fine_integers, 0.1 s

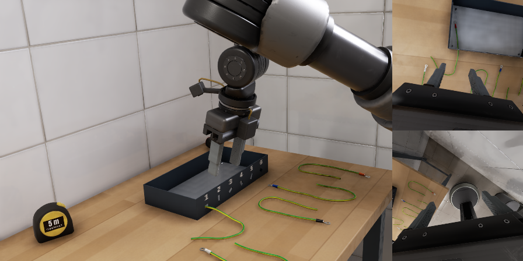R 489 15 1131, 0 0 -100, 0 -100 0, 110. L 294 558 976, 20 16 -97, 63 -78 0, 55. Camera -516 699 1298, 95 -10 -29, -13 -99 -6
48940,1456,113107,31404,4,-3,11000,29364,55772,97570,-28559,-10093,-3743,5493

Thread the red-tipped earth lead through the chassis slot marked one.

done
